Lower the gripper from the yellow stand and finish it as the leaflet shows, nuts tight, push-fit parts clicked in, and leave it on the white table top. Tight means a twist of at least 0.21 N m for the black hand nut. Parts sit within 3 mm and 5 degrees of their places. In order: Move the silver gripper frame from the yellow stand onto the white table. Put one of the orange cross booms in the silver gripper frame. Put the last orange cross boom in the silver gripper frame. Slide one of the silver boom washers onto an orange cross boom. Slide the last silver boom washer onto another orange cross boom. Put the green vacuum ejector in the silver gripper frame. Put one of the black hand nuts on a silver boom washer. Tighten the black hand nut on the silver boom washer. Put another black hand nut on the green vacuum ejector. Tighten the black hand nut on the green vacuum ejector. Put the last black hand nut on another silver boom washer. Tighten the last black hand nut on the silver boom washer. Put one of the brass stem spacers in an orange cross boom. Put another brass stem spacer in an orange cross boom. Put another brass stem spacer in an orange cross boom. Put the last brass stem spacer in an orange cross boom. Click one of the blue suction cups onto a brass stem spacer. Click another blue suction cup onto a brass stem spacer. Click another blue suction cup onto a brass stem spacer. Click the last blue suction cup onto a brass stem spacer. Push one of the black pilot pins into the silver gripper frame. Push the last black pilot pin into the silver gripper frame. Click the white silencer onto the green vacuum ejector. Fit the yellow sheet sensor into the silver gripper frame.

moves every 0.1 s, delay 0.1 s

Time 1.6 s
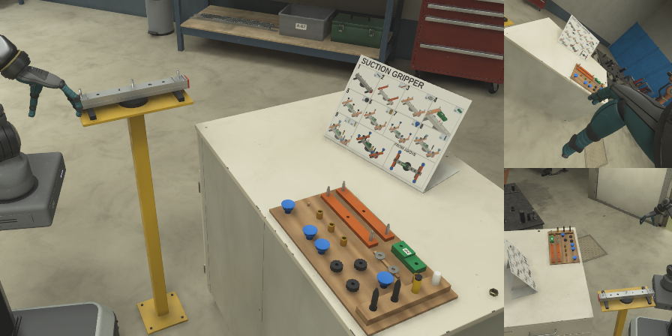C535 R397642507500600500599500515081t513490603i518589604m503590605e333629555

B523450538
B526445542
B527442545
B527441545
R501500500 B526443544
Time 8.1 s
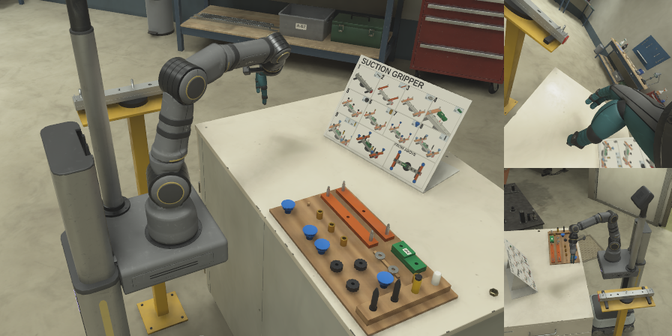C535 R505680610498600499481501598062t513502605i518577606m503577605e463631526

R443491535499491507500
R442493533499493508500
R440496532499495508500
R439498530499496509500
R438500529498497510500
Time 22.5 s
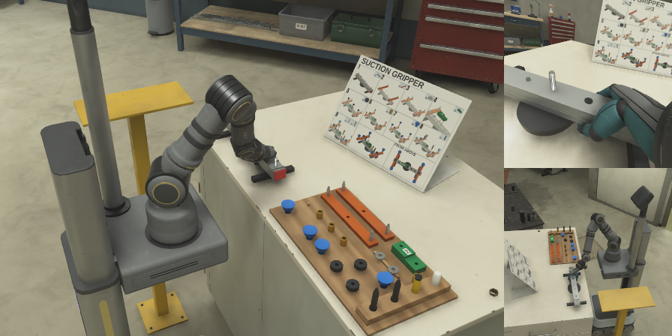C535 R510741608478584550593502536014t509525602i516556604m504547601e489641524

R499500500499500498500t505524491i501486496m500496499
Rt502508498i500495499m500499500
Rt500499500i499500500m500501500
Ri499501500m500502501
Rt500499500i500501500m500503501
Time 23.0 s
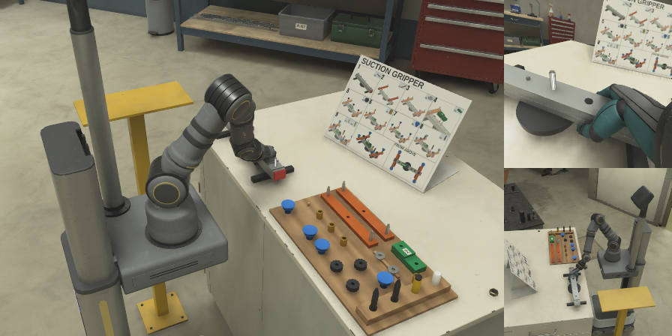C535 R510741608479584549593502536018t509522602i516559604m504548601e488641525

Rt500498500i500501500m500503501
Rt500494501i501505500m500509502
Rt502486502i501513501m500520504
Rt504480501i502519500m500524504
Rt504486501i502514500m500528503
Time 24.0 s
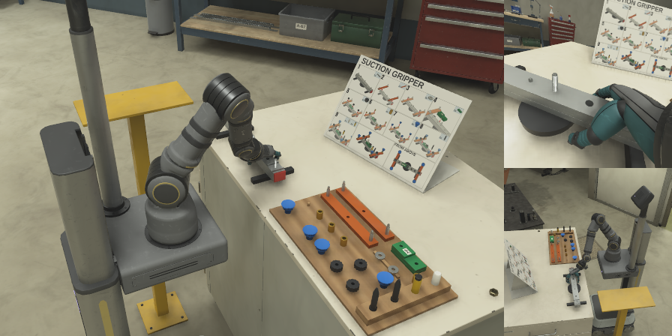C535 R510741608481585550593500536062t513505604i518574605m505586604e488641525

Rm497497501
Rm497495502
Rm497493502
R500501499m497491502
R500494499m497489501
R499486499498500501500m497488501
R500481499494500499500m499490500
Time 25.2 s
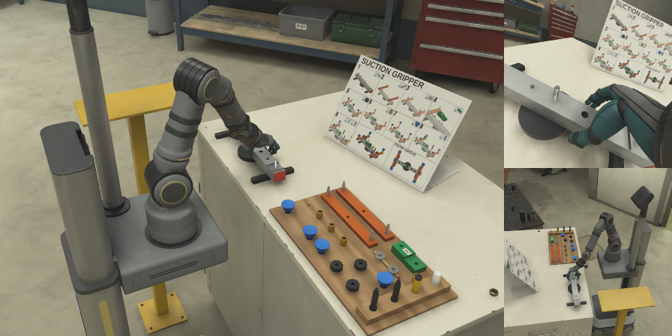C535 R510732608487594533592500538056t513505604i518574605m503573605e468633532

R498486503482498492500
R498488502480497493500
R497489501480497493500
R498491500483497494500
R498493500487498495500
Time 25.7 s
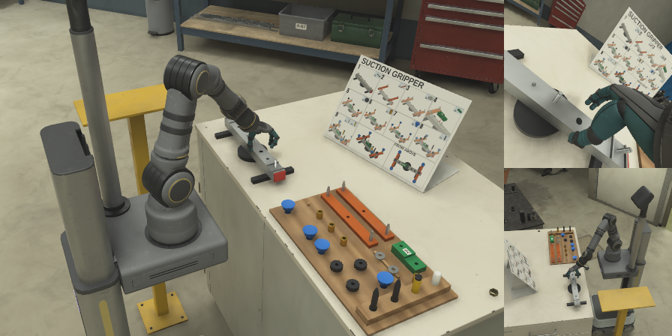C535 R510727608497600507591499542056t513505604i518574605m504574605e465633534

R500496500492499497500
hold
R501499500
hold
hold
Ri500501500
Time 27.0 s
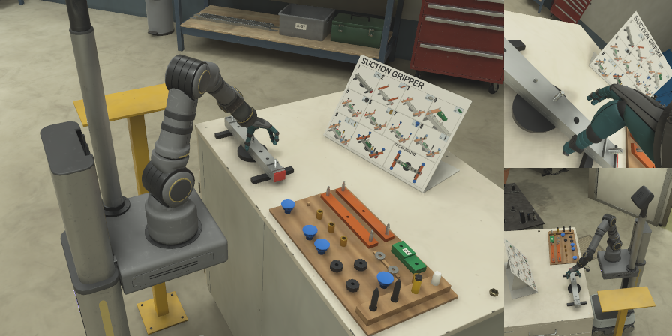C535 R510726608500600500591500542081t512490603i520589604m505589605e465633535

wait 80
R508491497
R518483493t500507501i500493501m500497500
R535479487t500513501i500487501m500491500
R550481482t500515501i500484501m500487500
R561487479t500513500i500486500m500487500
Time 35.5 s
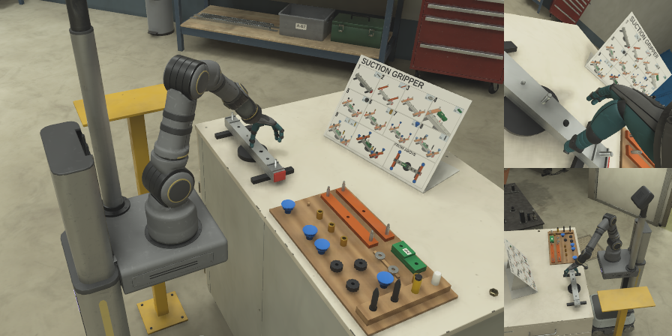C535 R517721606500600500591500542069t513499604i520579605m505583605e466632532

R566493478t500512500i500494500m500488500
R566498476t500506500i500495500m500489500
R565499473500500500500t500504500i500496500m500495500
R562500467t500501500i500499500m500501500
R557500460t501511499i500496500m500497499
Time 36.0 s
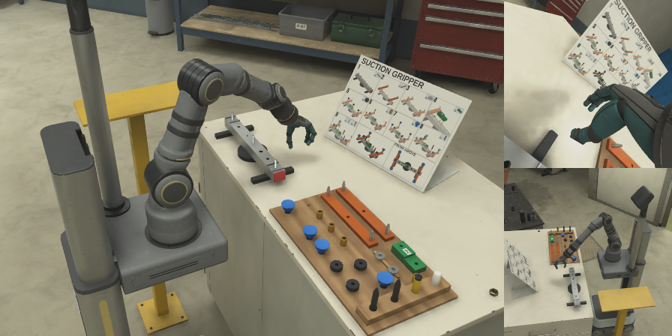C535 R544718596499600500591501542043t513512604i520567605m505568605e477636530

R548500451t500501500i500498500m500498500e522507474
R538500443t501510499i500494500m500494500e517505464
R528499437t500496500i501500500m500499500e509503457
R520499433i500501500e503503453
R515499431m500502500e499504450
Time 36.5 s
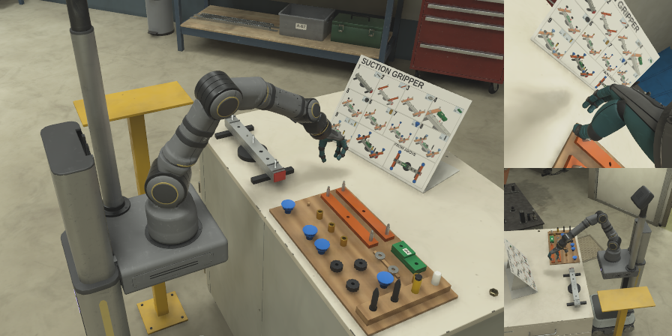C535 R563718574500600500590500543034t513517604i520564605m505564605e484638515

R512502431e499508447
R512510433e501514446
R511519436e504520447
R509527445e506524453
R507532456e507525461
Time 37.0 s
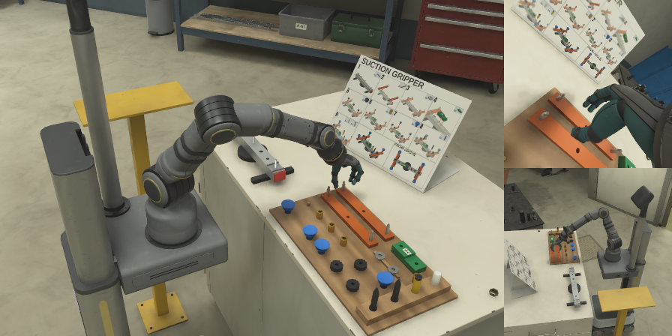C535 R568723545500600500590500543040t513513604i520565605m505566605e485644493

R505531472e508522473
R503526484e508515486
R501516493e505508495
R500508498500499500500e503503499
hold
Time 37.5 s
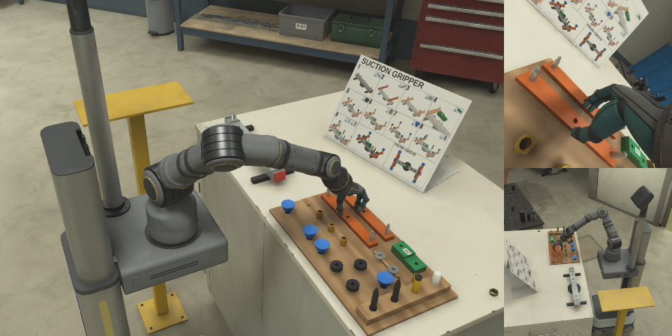C535 R569733535500600500591500543040t513513604i520565605m505566605e487650486

hold
hold
hold
hold
hold
R500500501
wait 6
R500504500
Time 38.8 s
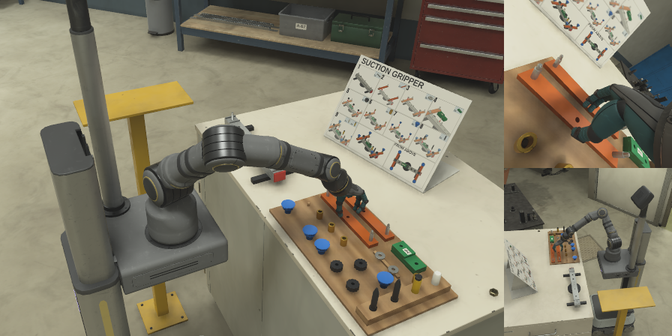C535 R569734535500600500590500543040t513513604i520565605m505566605e487650486

R500509500
R500512500
R500512500
R500508500
hold
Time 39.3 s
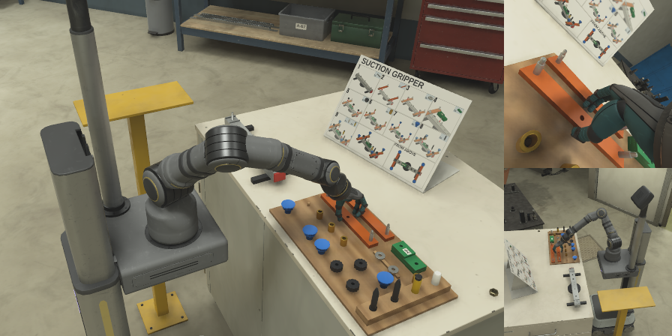C535 R569738535500600500590500543040t513513604i520565605m505566605e489651487

hold
Rt500503500i500498500m500498500
Rt500505500i500495500m500496500
Rm500496500
Rt500504500i500496500m500496500
Rt500503500i500496500m500496500
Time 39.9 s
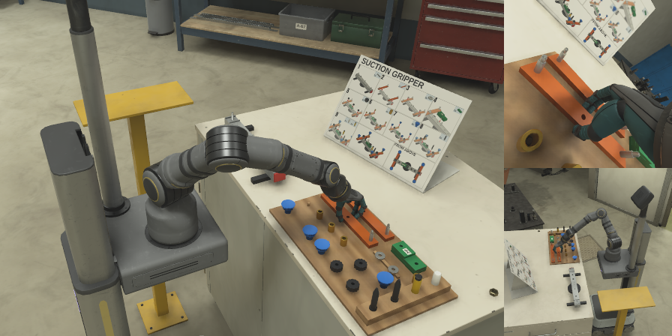C535 R569738535500600500590500543029t513519604i520560605m505560605e489651487

R500500500t500503500i500496500m500496500
Rt500503500i500501500m500496500
Rt500501500i500499500m501500500
Rt500507498i500496499m500498499
Rt501513497i499492498m500494498
Rt501515496i499492498m499493498
Rt501515496i499491498m500492498
hold
Rm500493498
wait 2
R500487500
R500473501
R497458506500498500500
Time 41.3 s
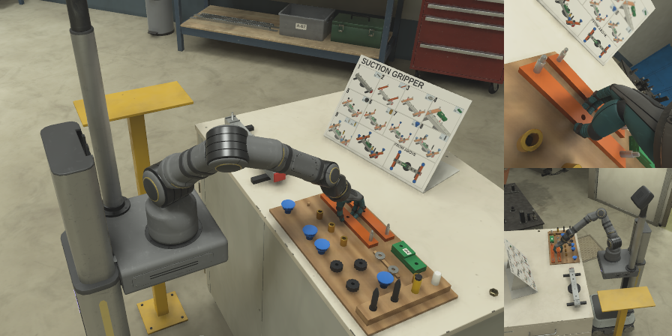C535 R569736535500600500590500543025t513520604i520558605m506558605e488651486

R492451513500495500500
R482456528500489500500e487498490
R472465541500484500500e494504489
R465479552500480500500e502509491
R463488556500479500500
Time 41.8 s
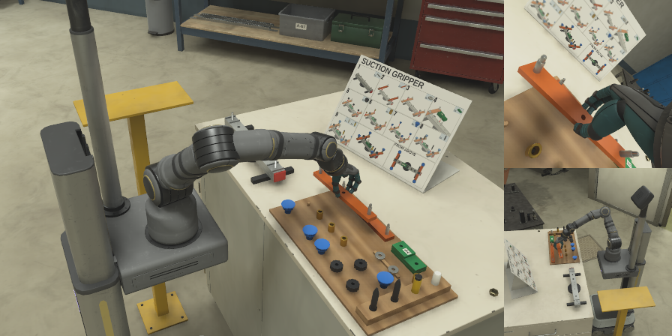C535 R562719545500600500584500555025t513520604i520558605m506558605e483650482

R462495559500478500500
R461497559500478500500
R460498559501478501500e521512509
R460498559501479501500e524512512
R461498558501479500500e525510518
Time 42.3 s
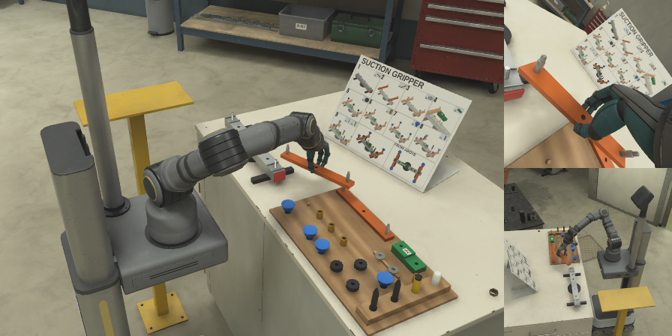C535 R545717571500600500562500579025t513520604i520558605m506558605e490654485

R461498558500479500500e524506525
R461499558500478500500e524506530
R461499558500478500500e524508534
R461498559501478500500e523509538
R461498559501479501500
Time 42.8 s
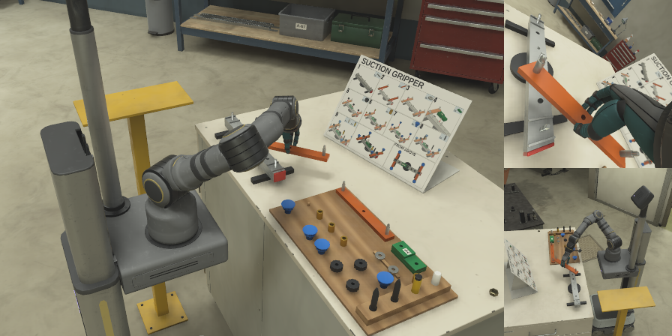C535 R528717596500600499533501594025t513520604i520558605m506558605e501656498

R461497558501479501500e526522543
R462498556500479500500e531539544
R468498547501482500500e530550540
R475498537501486500500e526558536
R480498529501489500500t502515496e522577536
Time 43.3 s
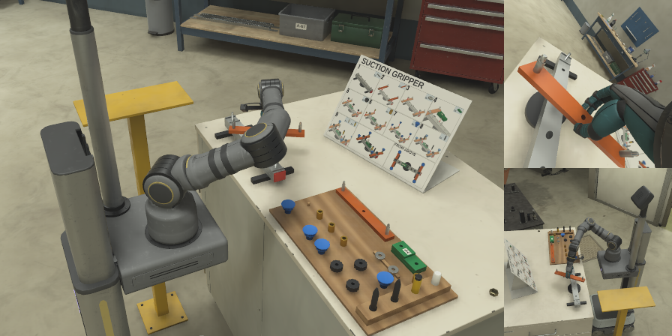C535 R512716620500600499504501600025t513520604i520558605m506558605e512672516

R487499519e514570532
Re506547520
hold
hold
hold
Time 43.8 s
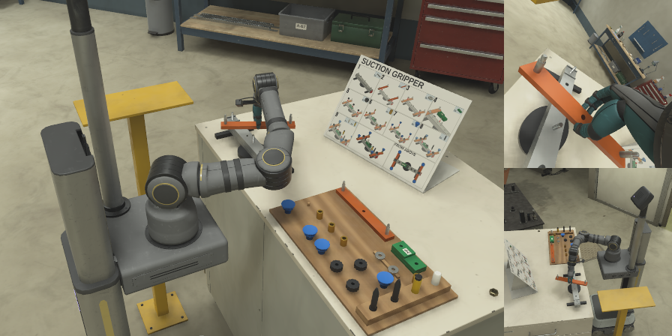C535 R508717626500600500496500600025t513520604i520558605m506558605e516691524

hold
hold
hold
R500498498
hold
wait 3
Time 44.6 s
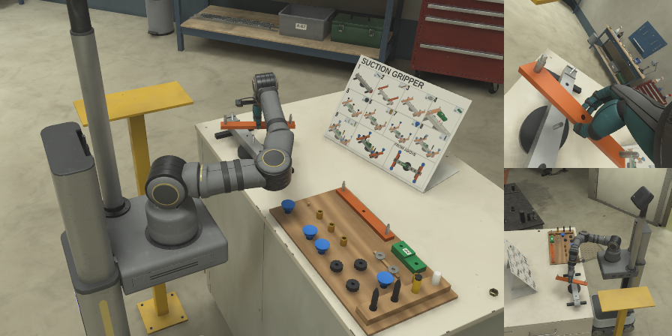C535 R508716626500600500496500600025t513520604i520558605m506558605e516691524

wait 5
R500490499500502500500
R500481499500504500500
R500473499500505500500
R500470499500505500500
R500472499500505500500
R500477500500504500500
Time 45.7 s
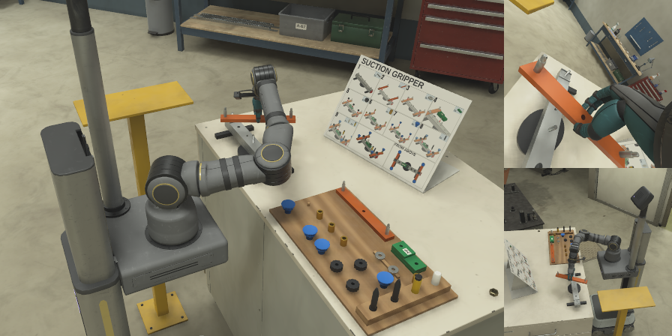C535 R508708626500600500502500600025t513520604i520558605m506558605e515685525

R500486499t502515496m499492497
hold
hold
hold
R497496510505504499500e500501505
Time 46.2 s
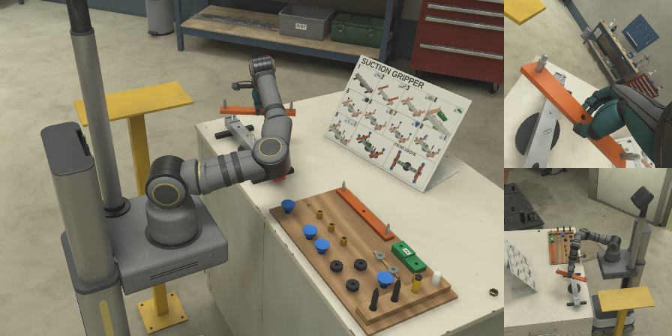C535 R508703626500600500505500600025t514520604i520558605m505558605e515683525

R493494522510507497500e499499509
R489491533515510495500e498497512
R486491538517512494500e497496514
R485490541519513494500
R484490542519513494500
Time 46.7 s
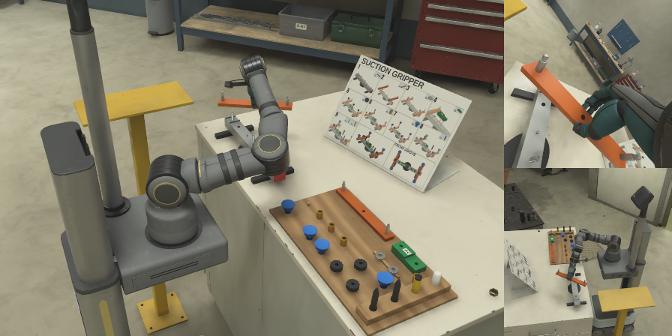C535 R504701637506599516517483597025t514520604i520558605m505558605e514682531

R485490542519513494500
R485490542520513494500e490498531
R485489542520513494500e488500534
R484490542520512494500e487505535
R485492538521508494500t500515496i499492498m500494497e488509531
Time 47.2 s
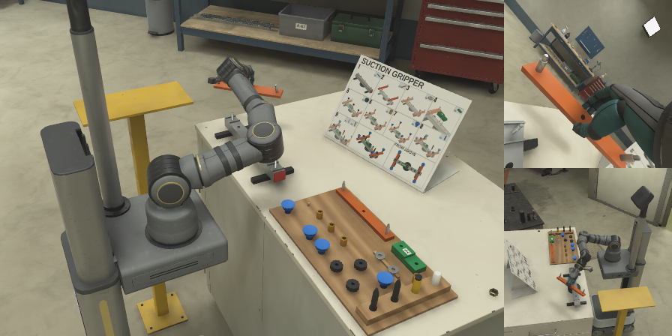C535 R498697657520590540532456584025t514520604i520558605m505557605e509680544

R485496532521502495500
R489501519519493496500
R493505507515485497500
R497508496511480498500
R500509490508478499500
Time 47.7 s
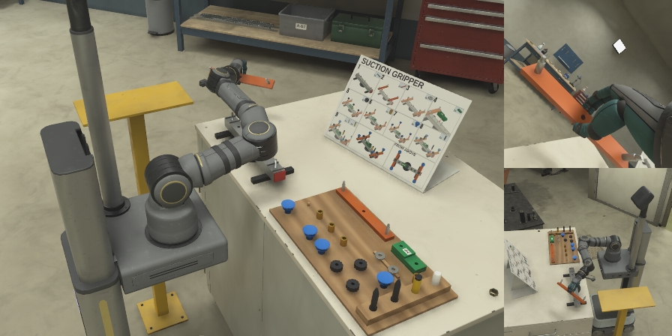C535 R493697668522575563525434570025t514520604i520558605m505558604e510687545

R501510486506477500500e513514470
R501510485504477499500e511509470
R501511484501476499500e507493475
R500511485499476498500e502473481
R499512487494478498500
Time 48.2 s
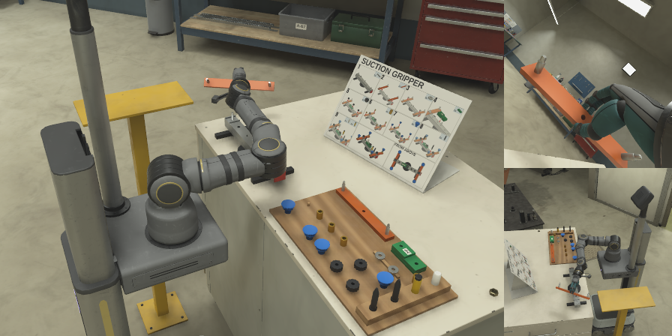C535 R492702663499570571499429570025t514520604i520558605m505558604e514688534

R499512489490480497500t499516496m500494498
R498510491486483496500
R498508493483485496500
R498506496481489495500
R497504498480492494500
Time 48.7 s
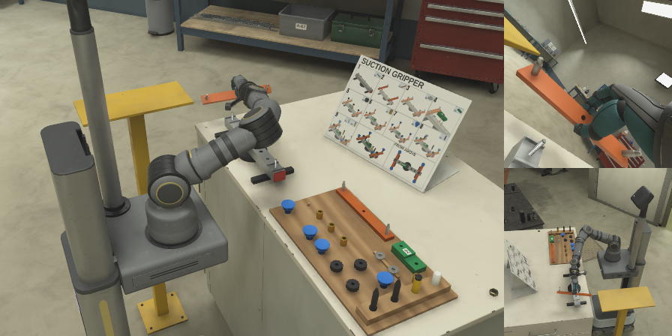C535 R490708659485582555475443578025t512520604i520557605m505558604e502660540

R496503499479494492500
R495504500478495492500t502516496i500494499
R495504501478495491500
R495506501478496491500
R495509501478496492500
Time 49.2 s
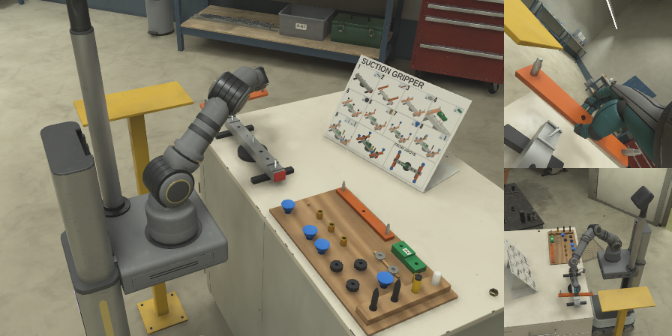C535 R488711658491596526462473589025t512520604i520558605m505558604e484651553

R495512501479496492500
R496517500484497494500
R497519500490498496500t503515496i499493498
R499515499495499498500
hold
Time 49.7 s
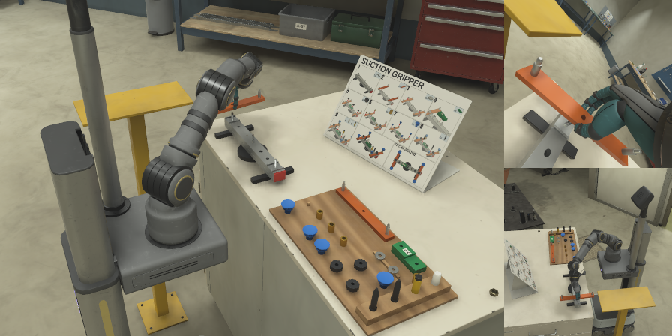C535 R486718658499600501457499590025t513520604i520558605m505558604e479656562

hold
hold
hold
hold
hold
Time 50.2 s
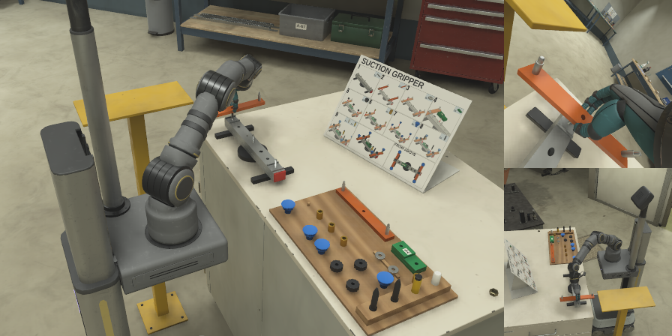C535 R486720658500600500456500590025t513520604i520558605m505558604e479656562

hold
hold
hold
R501501500499501501500
R501504501498501502500
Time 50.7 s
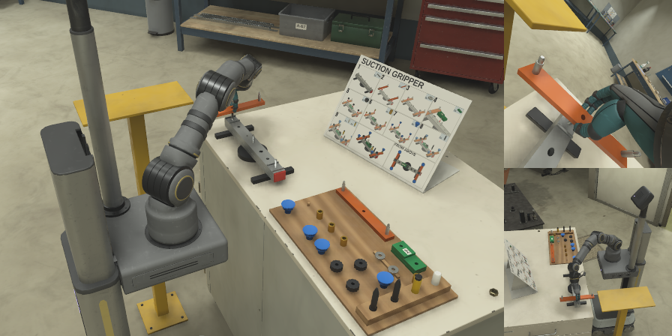C535 R486720658500600500457500590025t513520604i520558605m505558604e479656562

R501508501
R501510500
R501513499
R501514499
R500514499
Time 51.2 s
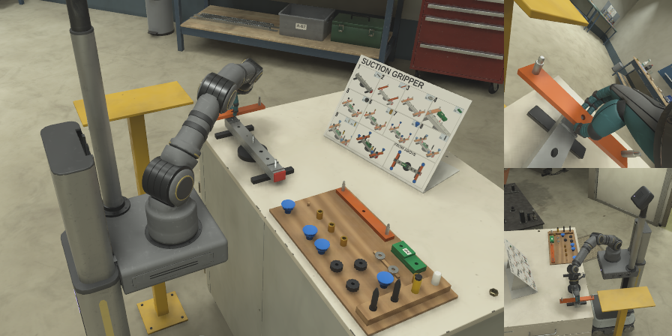C535 R486725659498600498457501590025t513520604i520558605m505558604e480659564

R500511499
R500506499
hold
hold
R501500499t502512497i499494499m499495499
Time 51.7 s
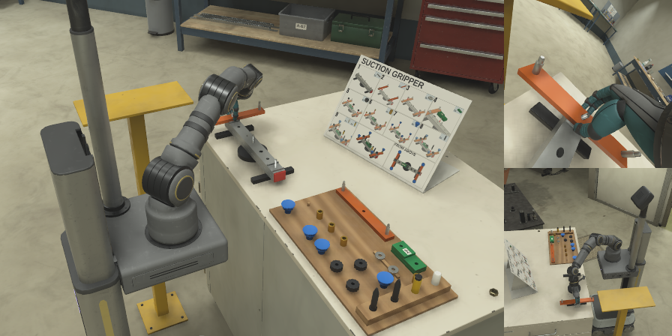C535 R486728658498600498457501590025t513520604i520558605m505558604e480660564

Rt501504500i500498500m500498500
Rt500499500i500501500m500501500
Rt500499500i500501500
Rt500499500i500502500m500503500
R500500499t500498500i500503500
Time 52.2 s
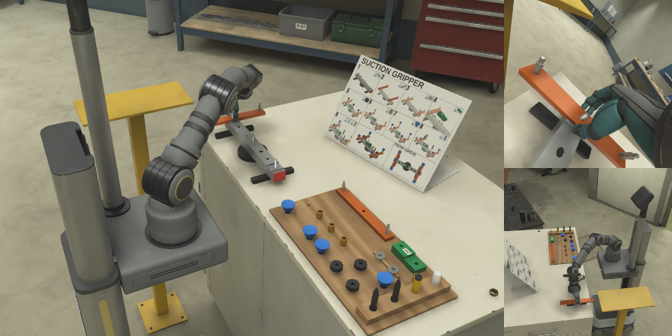C535 R486728658498600498457501590029t514518605i520560605m505559604e481660564

Rt500496500i500504500m500505501
Rm500506501
hold
Ri500501500m500501500
Rt499500500
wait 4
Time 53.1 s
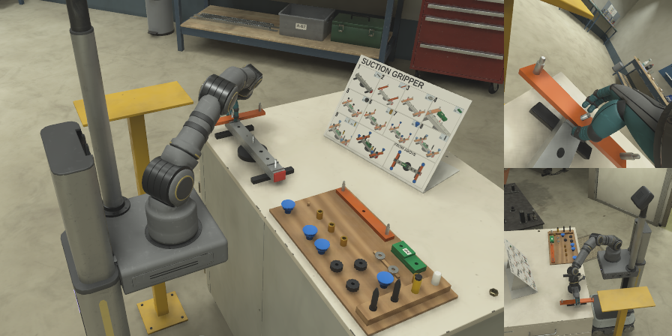C535 R486728658498600498457501590037t513514605i520564605m505564605e481660564

hold
R508497502t500499500i500502500m500501501
R515496505501501500500
R522496507501501499500m500501500
R524499508502502499500
R520503506
R513507504501501499500
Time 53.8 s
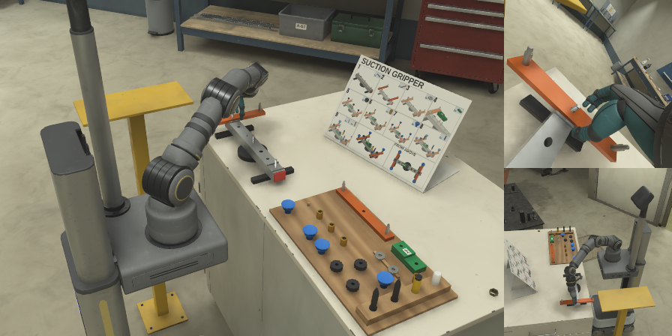C535 R493727661499600499458500591039t513514605i520566605m505565605e483665567

R507506502
hold
R501501499
Rt500503500i500497500m500497500
Rt500506500i500495500m500495500
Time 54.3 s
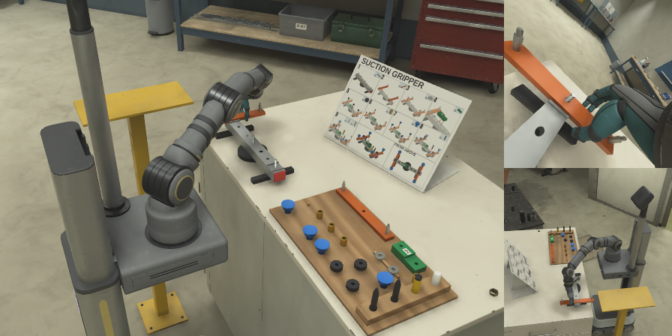C535 R496730662500600500459500591039t513514605i520566605m505565605e483667567

Ri500495500
Rt500505500i500494500m500495500
Rt500505500i500494500m500495500
Ri500499500m500501500
Rt500504499i499497499m500498499
